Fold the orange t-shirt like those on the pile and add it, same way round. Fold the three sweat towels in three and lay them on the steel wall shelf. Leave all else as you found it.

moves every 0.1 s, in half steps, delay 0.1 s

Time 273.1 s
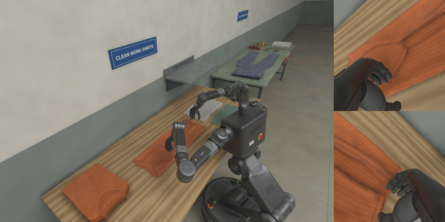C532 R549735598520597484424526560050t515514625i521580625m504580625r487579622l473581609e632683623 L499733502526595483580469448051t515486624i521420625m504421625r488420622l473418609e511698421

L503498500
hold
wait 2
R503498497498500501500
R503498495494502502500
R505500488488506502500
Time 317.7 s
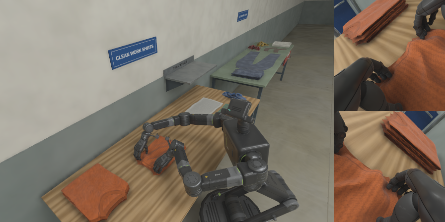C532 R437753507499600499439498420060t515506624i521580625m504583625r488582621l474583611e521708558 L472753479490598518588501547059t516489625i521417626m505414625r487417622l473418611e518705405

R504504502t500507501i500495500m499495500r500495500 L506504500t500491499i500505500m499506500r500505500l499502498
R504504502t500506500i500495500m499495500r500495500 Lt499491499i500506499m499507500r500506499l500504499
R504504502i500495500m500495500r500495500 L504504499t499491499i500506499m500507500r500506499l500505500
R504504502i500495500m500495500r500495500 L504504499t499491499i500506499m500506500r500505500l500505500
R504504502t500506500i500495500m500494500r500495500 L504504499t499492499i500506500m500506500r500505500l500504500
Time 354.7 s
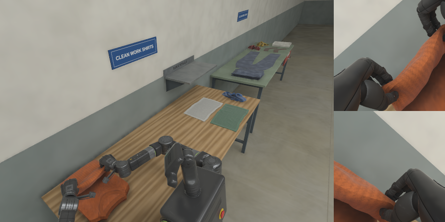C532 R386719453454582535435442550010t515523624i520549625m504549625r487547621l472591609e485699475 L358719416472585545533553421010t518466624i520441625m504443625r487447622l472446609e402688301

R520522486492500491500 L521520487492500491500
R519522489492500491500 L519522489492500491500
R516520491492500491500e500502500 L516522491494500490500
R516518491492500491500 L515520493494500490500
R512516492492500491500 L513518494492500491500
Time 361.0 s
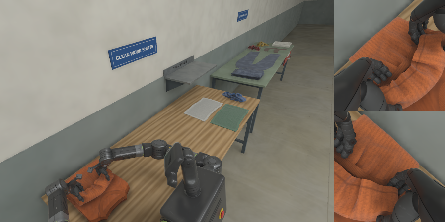C532 R386734447512599490422516560060t515509625i521584626m504585625r487585622l473587609e474694461 L362733417531595500545486412061t515491624i521415625m504416625r487415622l472413609e398684328

Rt501501500
hold
R504498499t500500501 L504498499
R510498497 L509498495
R515498493e502492506 L513498491
R518498490499500498500e504486507 L517496489499500498500
R518496487e504488507 L521496487
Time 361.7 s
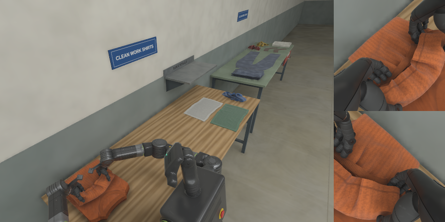C532 R387734446512599491422516560061t515509625i521584626m504585625r487585622l473587609e475694462 L363733415531595500545486412061t515491624i521415625m504416625r487415622l472413609e398684326

R521498487 L522498486e501494483
R522498486499500498500 L524498485
R524498485 L524496485499500498500
R525498484499500498500 L525498484
R525498484 L527498482
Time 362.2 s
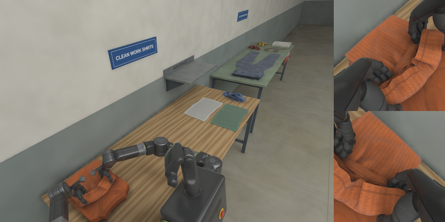C532 R391734442513599490422517560060t515509625i521584626m504585625r487585622l473587609e477692465 L368733412532595500545485412061t515491624i521415625m504416625r487415622l472413609e398682321

R527498482499500498500 L528498481499500498500
R528498481 L528498481
R530498480499500498500 L530498480
R532500478 L532498478499500498500
R533498477499500498500 L533498477
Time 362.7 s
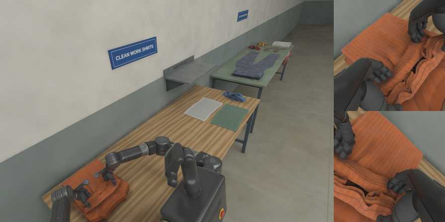C532 R398734437514598489422518560060t515509625i521584626m504585625r487585622l473587609e479694468 L375733406532595499545484412061t515491624i521415625m504416625r487415622l472413609e400682314

R533498477499500498500m500499500 L535498476e508492472
R533498477t500499500 L535498476499502498500
R535500476499500498500t500500499i500501500m501500500r500499500l500496500 L535498476
R537500476t500501500i500500499r501500500l500499500e506500508 L537500476
R538502473499500498500t500501500i500500499r501500500l500501500e505498506 L536500474
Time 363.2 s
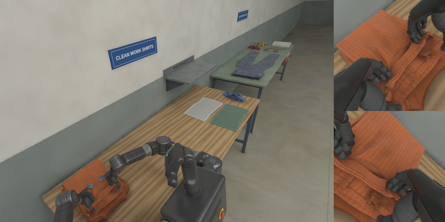C532 R407734431515598488422519560061t515509624i521584626m504584625r487585622l473585609e480695470 L383733400533594498544482412061t515491624i521415625m504416625r487415622l472413609e402681306

R538500473i500499500m499500500r500500499l500502500 L538500473499500498500
R536500474499500498500i500500501r499500500 L538500473
R537500476 L536500474
R536500477e501488504 L535500476
R533500477e501476504 L534498479
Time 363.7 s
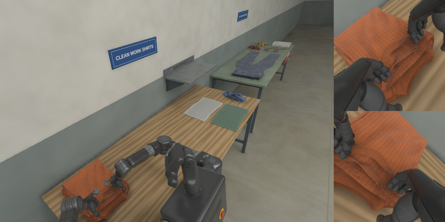C532 R416735424516598488423520560060t515509625i521584626m504585625r487585622l473587609e482695472 L392734393534594498544482412061t515491624i521415625m504415625r487415622l472413609e405682297

R532498478e501482502 L532498478
R530496480e500494500 L530496480
R528496481e499494498 L528496481
R525492484e499480498 L525492484
R523484483e500466497 L522484486
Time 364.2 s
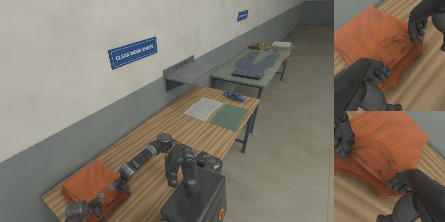C532 R422735419516598488423520560060t515509625i521584626m504585625r487585622l473587609e482692472 L399734388534594498544482412061t515491624i521415625m504416625r487415622l472413609e408683290

R522480486e500470497 L522480486
R519478489e500474497 L518478487
R515478493e500472497 L515476490
R512474495501500502500e502464496 L512474492501500502500
R513470497504500505500e503466497 L510472494503500503500
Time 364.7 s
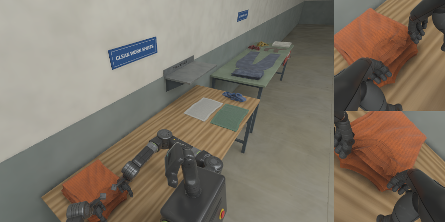C532 R427730415516598488423520560060t515509625i521584626m504585625r487585622l473587609e483684472 L403729384534594498544482412061t515491624i521415625m504416625r487415622l472413609e410683286

R513468497505500506500e503472497 L510468494504500507500
R512468498505500506500e503474497 L510466494505500509500
R510466499504500507500e507460496 L507466496506500508500
R511468501505500509500e512454498 L505468496505500506500
R510470502506500508500e509460495 L506470498505500506500
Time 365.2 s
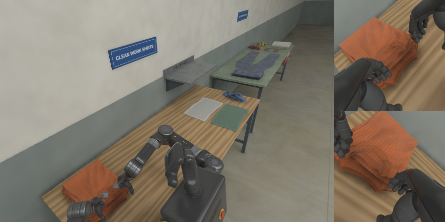C532 R429722414510599492422513561060t515509625i521584626m504585625r487585622l473587609e484675472 L405721383528596502545488412061t515491624i521415625m504416625r487415622l472413609e412682283

R507476502505500506500 L506474498505500506500
R504484502
L503494500
L501498502
hold
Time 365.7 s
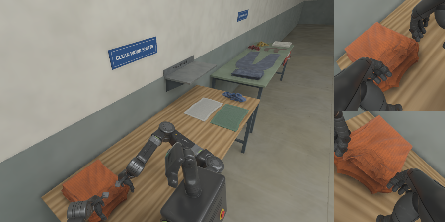C532 R430718415507600495421508561060t515509625i521584626m504585625r487585622l473587609e486670471 L405718382525597505546492411061t515491624i521415625m504416625r487415622l472413609e414682281

hold
B500498500
B499495500
B498491500
B497486500
